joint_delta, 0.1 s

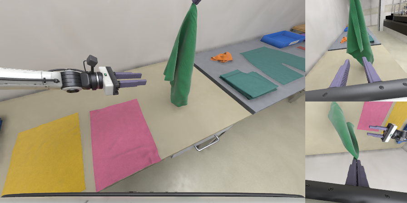R joints 103 24 -48 52 -89 99 -168, 620 -137 1309, 31 56 -77, -45 80 40, 1. L joints 106 48 -131 105 53 16 36, 551 53 1044, 44 -84 -31, -89 -46 0, 42. Torso joints 403. Base. Head 0 50. Camera 147 0 1367, 64 0 -77, 0 -100 0

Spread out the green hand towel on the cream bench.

R500500500497500500497499 L500449472442477572538497 B500500500
